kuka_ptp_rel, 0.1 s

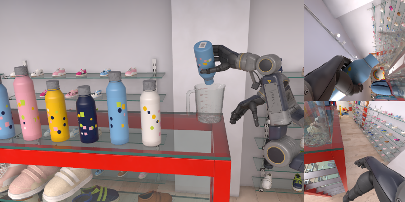R joints 75 94 -38 114 91 -103 82, 406 -268 1429, 18 46 -87, 84 -53 -11, 96, tips 15 -12 123, 21 106 124, 4 106 125, -13 107 122, -28 104 102. L joints -37 100 0 64 -10 -70 -61, 593 -107 1717, 97 9 -22, -17 91 -38, 48, tips 18 -12 124, 20 -76 125, 4 -75 125, -13 -76 122, -28 -78 109. Torso joints 792. Camera 581 937 1888, 19 -94 -28, -98 -19 -4

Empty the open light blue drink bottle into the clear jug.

L: PTP_REL {A1 -0.01, A2 0.27, A3 -1.64, A4 -0.56, A5 0.42, A6 -0.25, A7 -2.51}
L: GRIP(33.4)
